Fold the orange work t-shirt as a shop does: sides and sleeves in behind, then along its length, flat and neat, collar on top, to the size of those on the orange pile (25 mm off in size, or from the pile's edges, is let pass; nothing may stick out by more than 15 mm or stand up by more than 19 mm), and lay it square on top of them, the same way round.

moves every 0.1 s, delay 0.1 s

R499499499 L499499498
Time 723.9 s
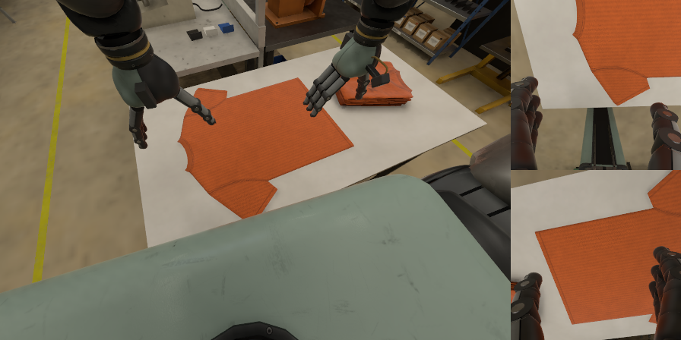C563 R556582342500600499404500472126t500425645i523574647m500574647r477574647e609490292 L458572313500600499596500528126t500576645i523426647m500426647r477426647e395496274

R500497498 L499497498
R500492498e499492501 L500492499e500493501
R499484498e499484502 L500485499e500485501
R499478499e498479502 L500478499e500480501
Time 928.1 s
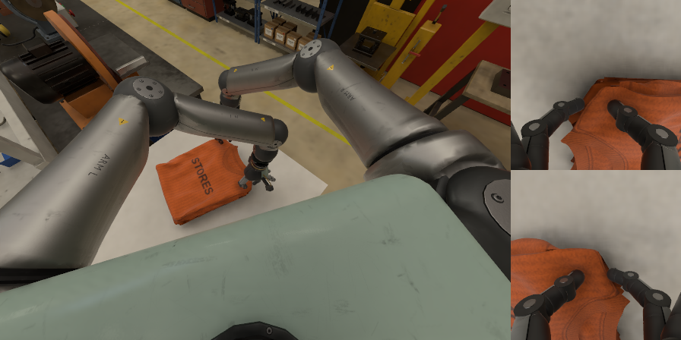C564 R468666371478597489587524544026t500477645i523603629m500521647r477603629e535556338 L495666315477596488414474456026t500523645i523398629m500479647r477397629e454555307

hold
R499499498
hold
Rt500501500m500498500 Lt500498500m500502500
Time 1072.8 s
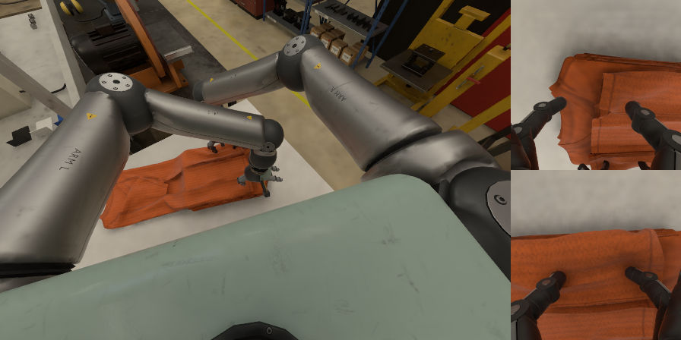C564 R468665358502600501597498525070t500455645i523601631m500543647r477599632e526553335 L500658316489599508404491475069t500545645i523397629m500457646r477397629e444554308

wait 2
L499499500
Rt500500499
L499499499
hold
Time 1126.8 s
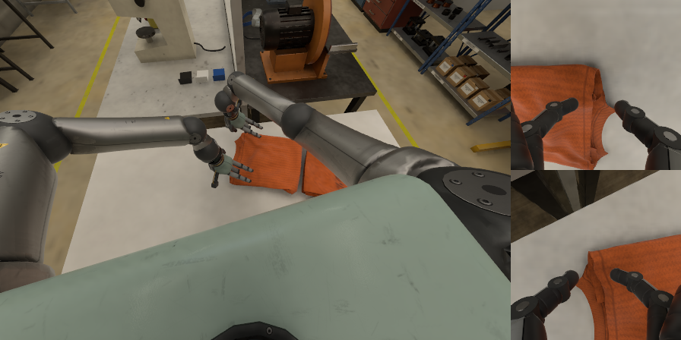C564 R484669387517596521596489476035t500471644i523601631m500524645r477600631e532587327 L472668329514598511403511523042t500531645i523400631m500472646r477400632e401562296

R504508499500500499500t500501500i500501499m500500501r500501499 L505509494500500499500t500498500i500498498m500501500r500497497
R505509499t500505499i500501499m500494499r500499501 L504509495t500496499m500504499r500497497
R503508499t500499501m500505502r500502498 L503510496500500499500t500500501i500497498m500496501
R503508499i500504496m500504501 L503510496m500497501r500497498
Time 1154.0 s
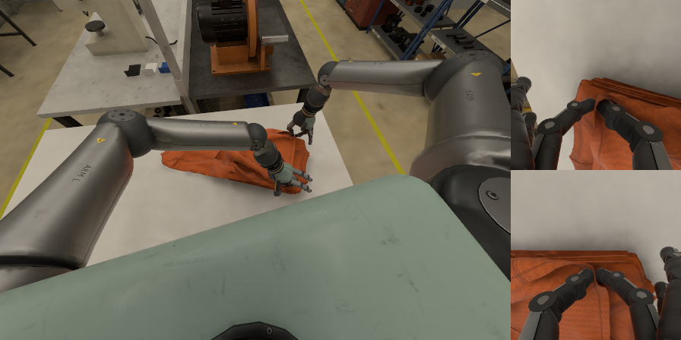C564 R549663376486599503597515479000t500489646i523580644m500507648r477580644e604556326 L535663313545589490414546519000t500510646i523420644m500493648r477420644e436570305

R499498499t500507497i500502499m500490496r500503498 Lt500495497i500498499m500510495r500498499
R499497499t500495499i500511494m500504499r500511494 L499497499t500506499i500489494m500496498r500489494
Rt500483499i500516491m500519499r500517489 Lt500518500i500486492m500482499r500486492
Rt500479499i500515490m500524499r500517489 Lt500521500i500482488m500477499r500483489
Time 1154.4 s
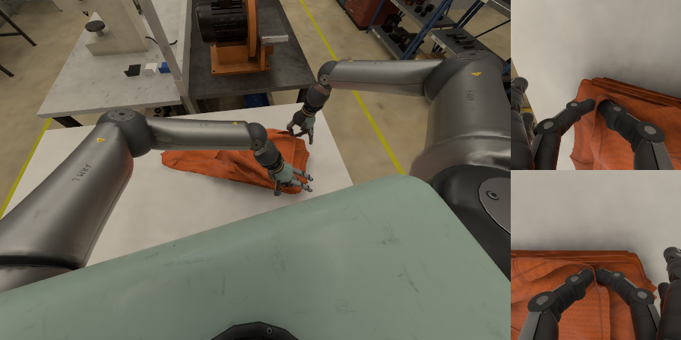C564 R549663376486599503597515479002t500488646i523586641m500508647r477586641e604556326 L535662313545589490414546519002t500512645i523414641m500492647r477414641e435570305

Ri500511492r500513490 Lt500518500i500486490m500480500r500487490
Ri500509493 Lr500491493
Rr500503497 Lt500508500m500496500
Rr500504496 Lt500507500i500499499r500496496
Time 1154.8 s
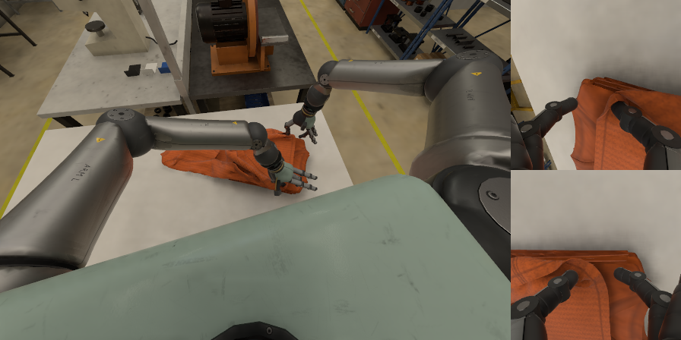C563 R549663376486599503597515479044t500469645i523601630m500530647r477599632e604556326 L535662314545589490414547519041t500528644i523398629m500470647r477400631e435569305

Rr500504496 Lt500507500r500497497
R500497499 L499499499t500507501
R501491498 L500493498t500507501r500497497
R501485498 L501486498t500507501
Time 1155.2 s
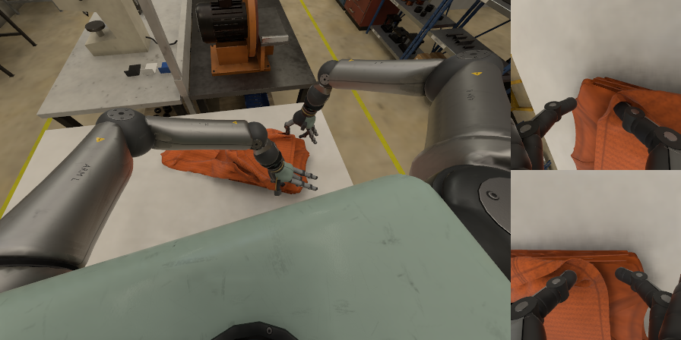C564 R549661376486599503597514479045t500468645i523601630m500531647r477599632e604555325 L535661313545589490414546519045t500533645i523398629m500470647r477400631e435569305

R501481498 L501480499t500502500r500498498
R500480498 L499479498500500499500t500498500
R499481499 L498481498t500497500
R497482500 L496483499500500498500t500497500r500496496e492490501
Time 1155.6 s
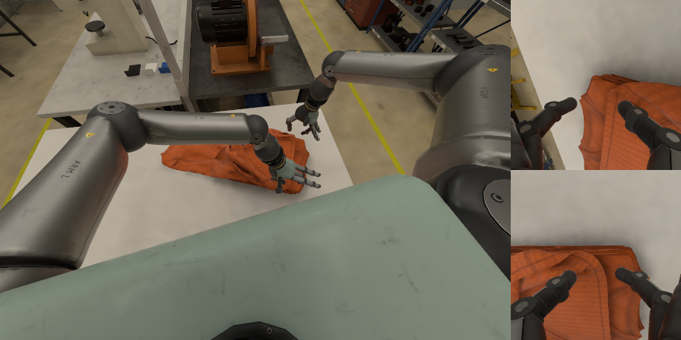C564 R550655376486599504597515479045t500468645i523601630m500531647r477599632e606553325 L535654313546588490414547519047t500535645i523398629m500470647r477400632e434566306

R494483500 L492483499499500497500r500496496
R490483501500500501500 L487483499499500497500r500497497
R485484502 L482484499499500497500
R482485503500500501500 L478486498500500497500
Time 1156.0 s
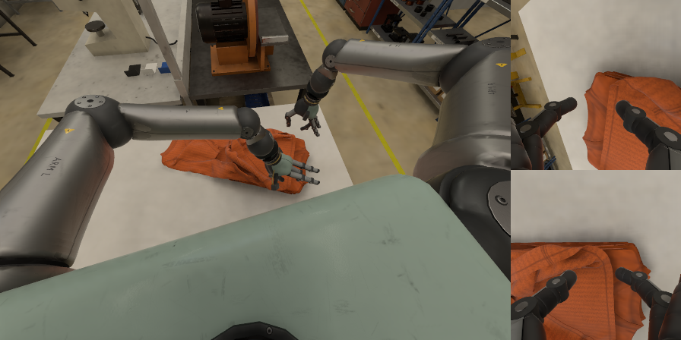C564 R547648377485599503596516478045t500468645i523601630m500531647r477599632e606550325 L532647313549586489416550519045t500533645i523397629m500470647r477400632e428562305

R479487504 L475488498500500497500r500497498
R476488505 L473489499499500497500
R475490505500500501500 L471492499499500497500r500497497
R476492505 L471494499499501497500e472494490
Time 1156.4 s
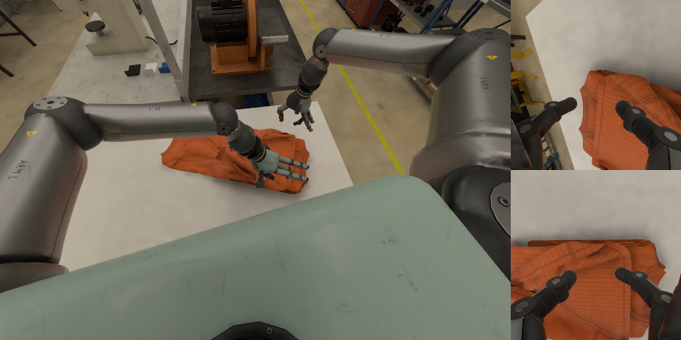C564 R538642380484599503596516478045t500468645i523601630m500531647r477599632e601548328 L521642313553584489418554518045t500533645i523397629m500470647r477399630e415561302

R476494505501500501500 L472496499
R479496504 L475497498500500498500
R488498501 L485498498
R496498499
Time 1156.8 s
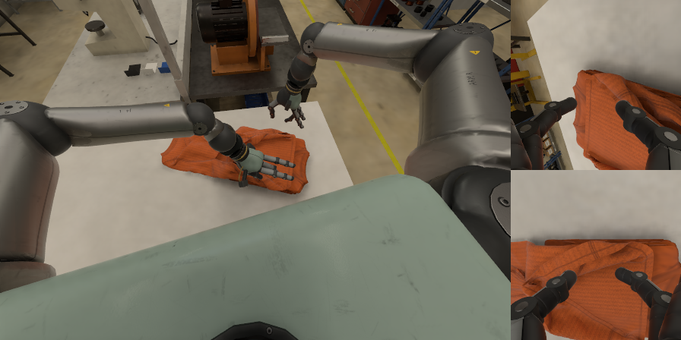C564 R529641382483598504596517479045t500468645i523601630m500531647r477599632e594548332 L510640313556582488420557518045t500533645i523397629m500470647r477397629e404559298

hold
hold
hold
hold
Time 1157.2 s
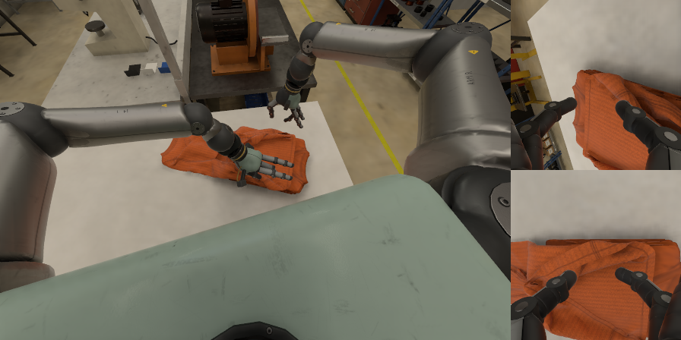C564 R528640382483598504596518479045t500468645i523601630m500531647r477599632e593548332 L510640313556582488420557518045t500533645i523397629m500470647r477397629e402559297

R498499499 L498500498
R498499499
hold
hold
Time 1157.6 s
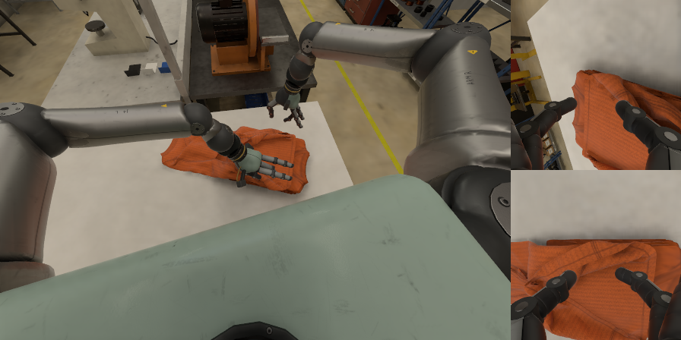C564 R528640382483598504596518479045t500468645i523601630m500531647r477599632e594548332 L510641313556582488420557518045t500533645i523397629m500470647r477397629e402559297

R499500498500499499500 L500500501500501502500
R498501498500498498500 L501501503501502504500
R497502499500497497500 L502501504502503505500
R498503499500497497500 L502502505502503506500
